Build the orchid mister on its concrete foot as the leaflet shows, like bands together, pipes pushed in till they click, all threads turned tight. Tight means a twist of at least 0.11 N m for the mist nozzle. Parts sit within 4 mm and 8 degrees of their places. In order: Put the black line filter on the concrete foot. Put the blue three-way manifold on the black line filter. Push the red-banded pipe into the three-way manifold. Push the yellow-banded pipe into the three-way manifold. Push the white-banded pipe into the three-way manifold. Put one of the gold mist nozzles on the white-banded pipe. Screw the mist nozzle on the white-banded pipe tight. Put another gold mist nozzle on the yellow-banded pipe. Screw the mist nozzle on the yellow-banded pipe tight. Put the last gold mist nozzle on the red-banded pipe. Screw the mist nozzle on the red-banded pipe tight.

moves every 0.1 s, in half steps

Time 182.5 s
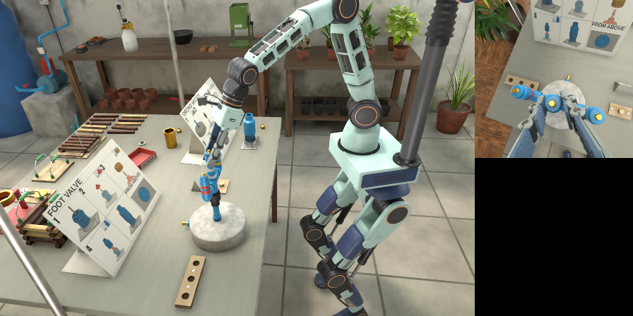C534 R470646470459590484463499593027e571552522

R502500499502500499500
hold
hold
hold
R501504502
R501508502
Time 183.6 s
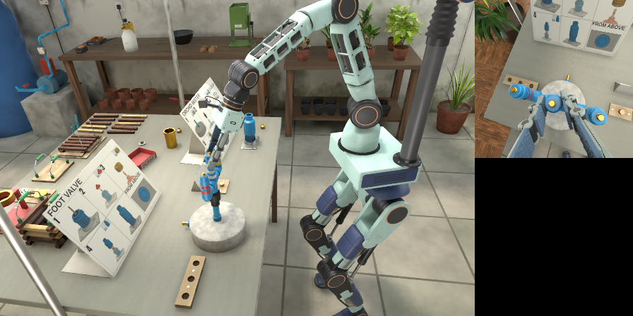C534 R470648470458589485463499593027e570553522

R501524502
R501528502
R501532502
R498502501499500498500
R501502502
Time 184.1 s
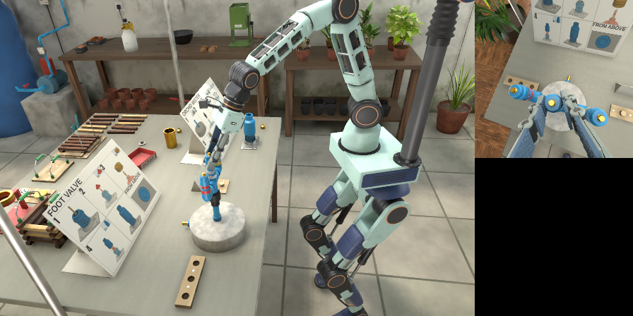C534 R470648470457589484463499593028e570553522

R501502502501500498500
hold
hold
hold
R503498503501500498500
R503494503
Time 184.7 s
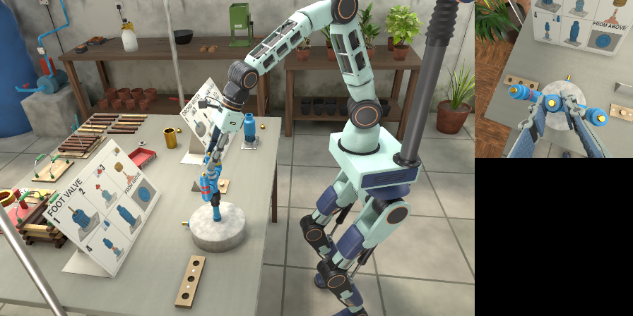C534 R470648470458589484463499593027e570553522

hold
hold
R502498501500500500500
hold
hold
hold
R500500500
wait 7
R500500500500500500517
